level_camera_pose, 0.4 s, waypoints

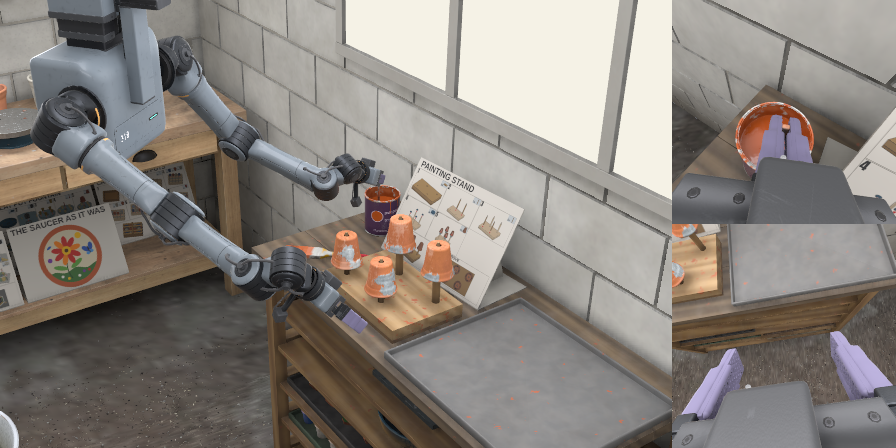R 9 1123 1651, 54 76 35, 55 0 -84, 94. L 118 1261 2581, 47 50 72, 84 1 -55, 6. Base. Camera 2300, 0 48 88, 100 1 0
R502781663554576535555500416094 L530815895547550572584501445006 B500500500

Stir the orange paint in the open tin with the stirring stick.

L539815902547550572584500445000
